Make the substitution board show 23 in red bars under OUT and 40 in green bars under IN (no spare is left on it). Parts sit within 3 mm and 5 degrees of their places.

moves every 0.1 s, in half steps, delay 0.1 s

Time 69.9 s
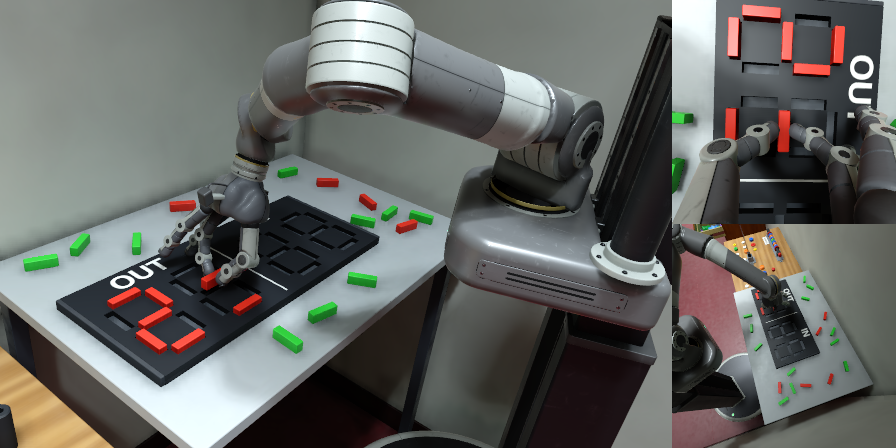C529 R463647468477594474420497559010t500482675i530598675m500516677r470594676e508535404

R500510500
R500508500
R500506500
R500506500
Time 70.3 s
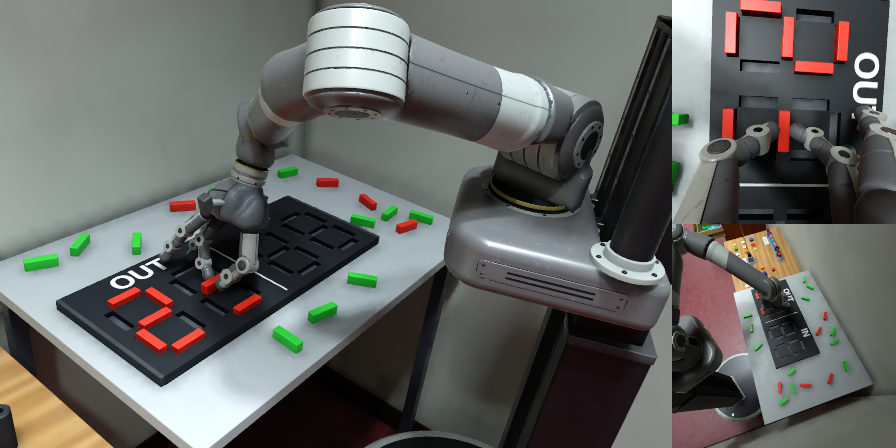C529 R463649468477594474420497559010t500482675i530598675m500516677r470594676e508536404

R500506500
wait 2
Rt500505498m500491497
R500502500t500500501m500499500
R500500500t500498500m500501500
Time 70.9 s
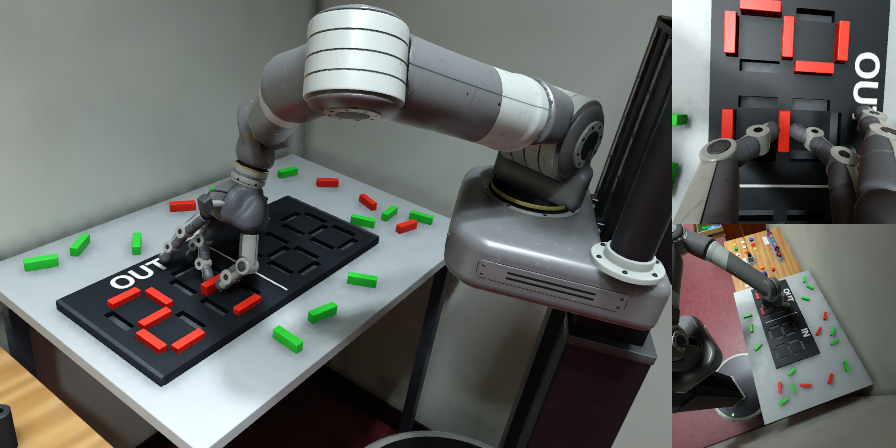C529 R463650468477594474420496560010t500482675i530598675m500516677r470594676e507537404

R500496500501500497500t500497500m500503500
R495484503511500491500t500496500m500503500
R485472507521500485500t500491500i500507496m500508500r500509496e526514458
R476472510526500484500t500490500i500515491m500509500r500519490e523528458
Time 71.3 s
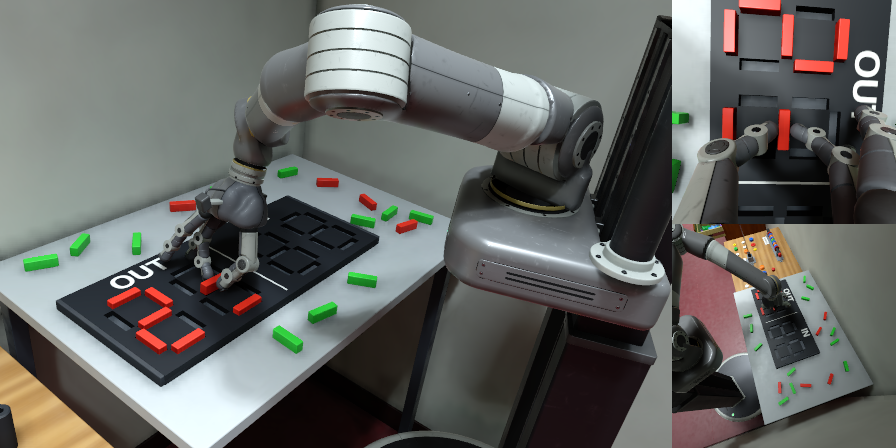C529 R462648469480595478420497559016t500479675i530598675m500519678r470594676e509537403

R469480514528502485500i500516490m500508500r500518490
R470490516528502485500t500495500i500516489r500516490
R477500509523500488500i500513490r500513491
R489510505515500493500i500510492r500511492
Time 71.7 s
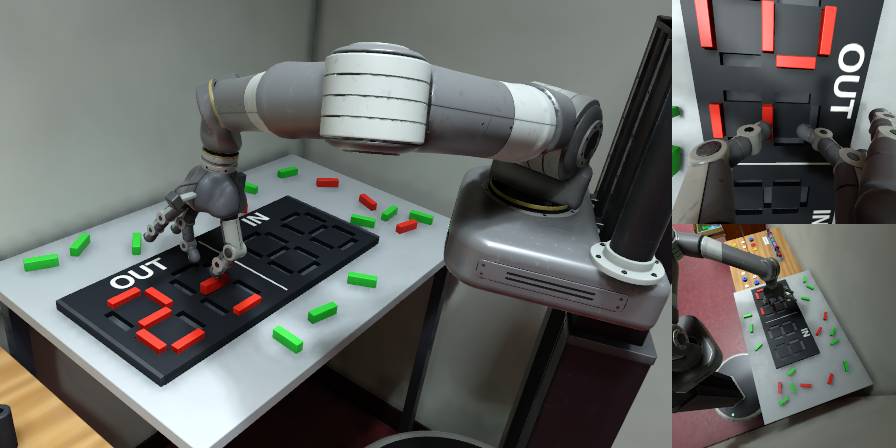C529 R457644472492600498420495559034t500470675i530614666m500528678r470612666e513544394

R500516500r500507494
R504518500i500503497r500503497
R503522498t500498501i500502498r500502498
R502518499r500503497
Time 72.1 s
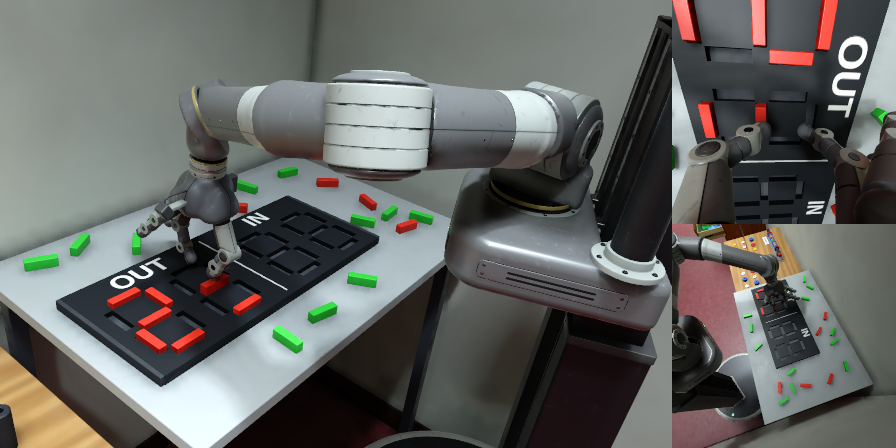C529 R456646472495600504420493559035t500471675i530623658m500528678r470621660e514548392

Rt500497501
Rr500505496
Rt500496502
R500504500r500504496
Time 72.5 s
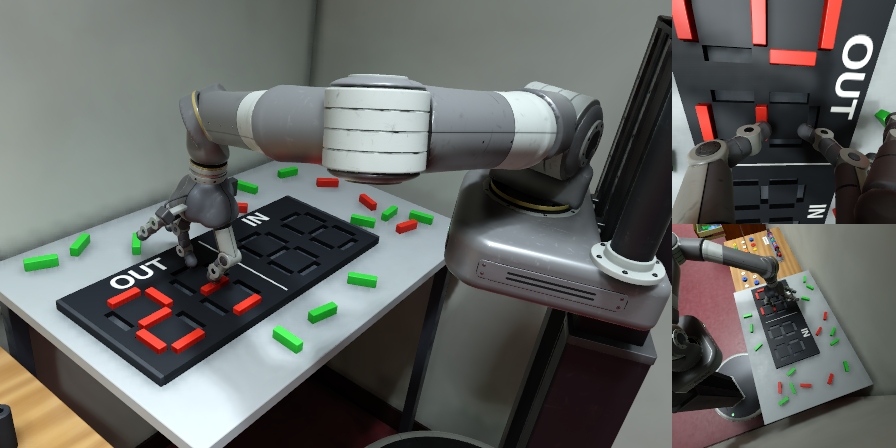C529 R456647472495600504420494559034t500471675i530624657m500528678r470621660e513549392

R500494500t500495502r500501499
R504482502t500495502e505492497
R517472513t500498500e504484500
R535472526500504500500t500501499e504476502
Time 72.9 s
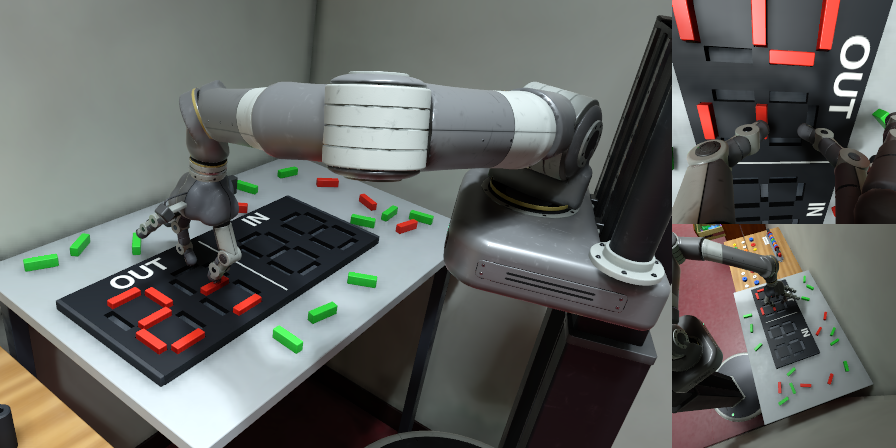C529 R456645472495600504420493559038t500467677i530624657m500528678r470625657e514548392

R555482539500506500500t500502499e500476507
R571492551500506500500e496476512
R580496559500506500500e487480522
R584500564499506498500e480486529
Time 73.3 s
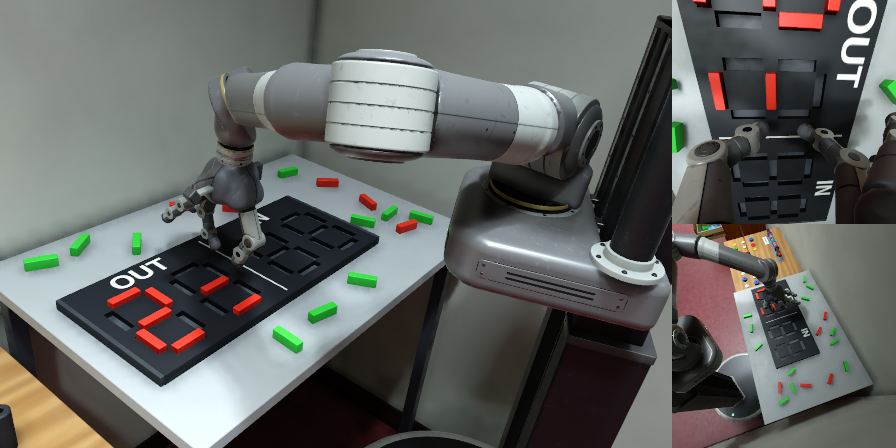C529 R467641481494600504422493562037t500468676i530624657m500528678r470625657e514543394

R584500564499506498500e478484532
R585500563499508498500e475484539
R585500563499508498500e471486541
R585500563502506499500
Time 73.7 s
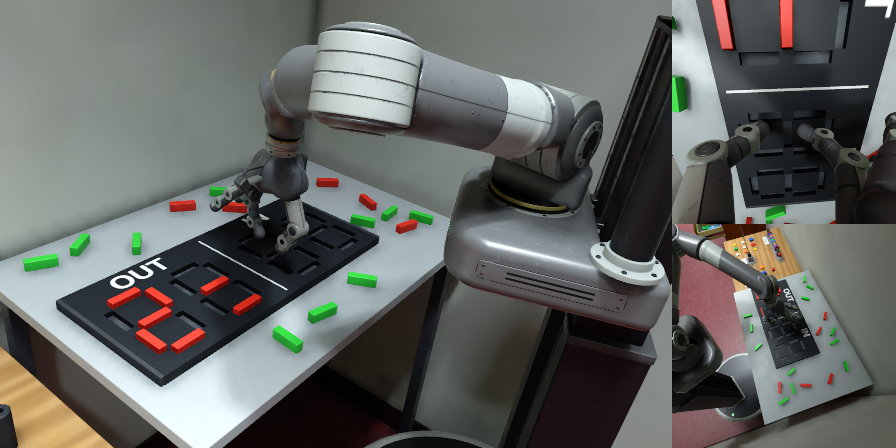C529 R486641494495600504425494566037t500468676i530624657m500528678r470625657e509539401

R585500563502506499500
R584500561499508498500
R584500564499508498500e464490576
R584502564501506497500e465496577
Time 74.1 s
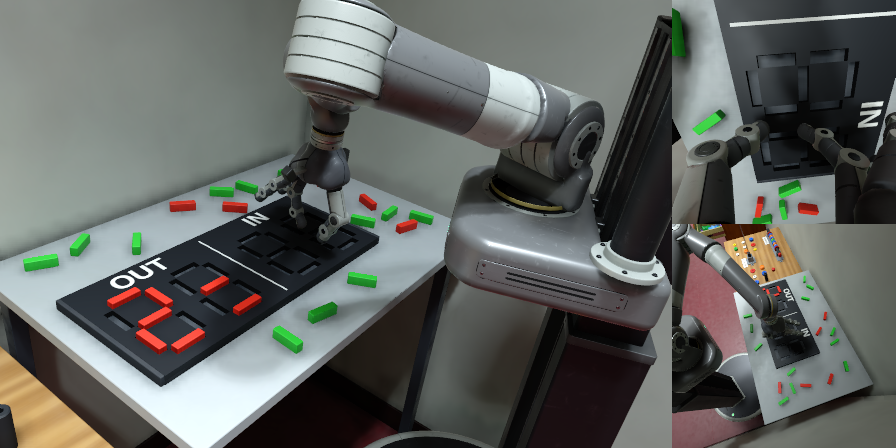C529 R505641508495600504428494570037t500468676i530624657m500528678r470625657e502535414

R584500561502506499500e469494587
R584500561500508500500e472492597
R585500563499508498500e476494603
R585500563501508497500e483496606
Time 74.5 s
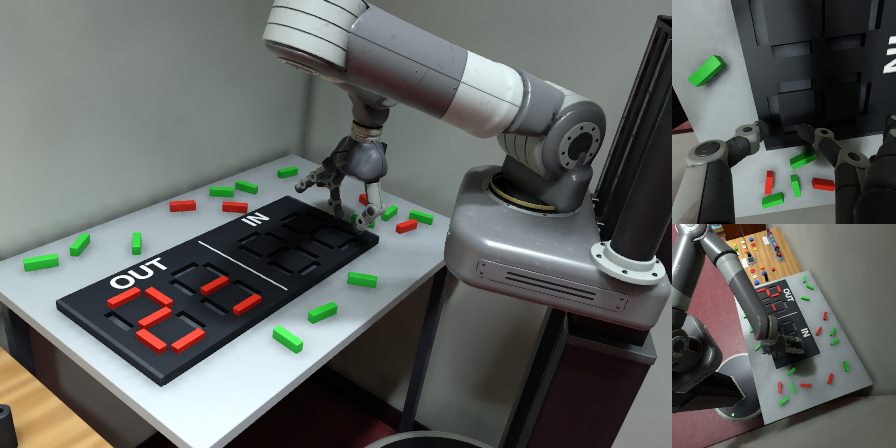C529 R523641522495600504432494573037t500468676i530624657m500528678r470625657e495533435

R585500563502506499500e489496612
R584502561502506499500e497500614
R579508557499508498500e502506611
R572516552499506498500e504516603
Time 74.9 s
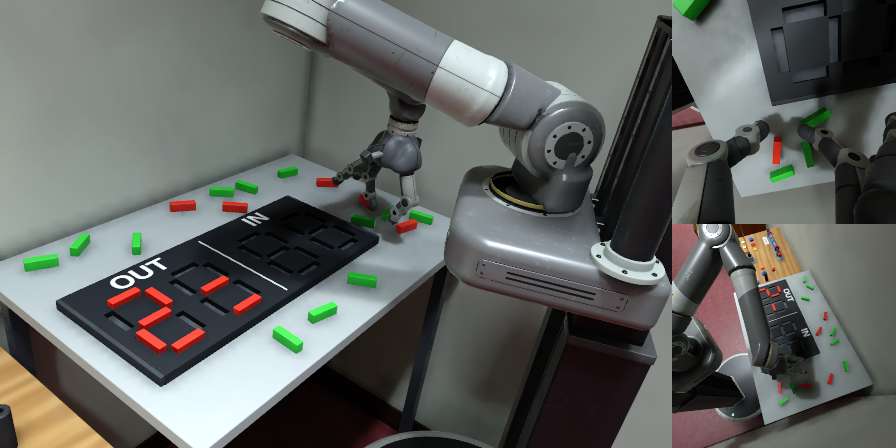C529 R542641536496600504436494576037t500468676i530624657m500528678r470625657e493531461

R556520541502504499500e507518580
R538520528502504499500
R522514517
R512506509
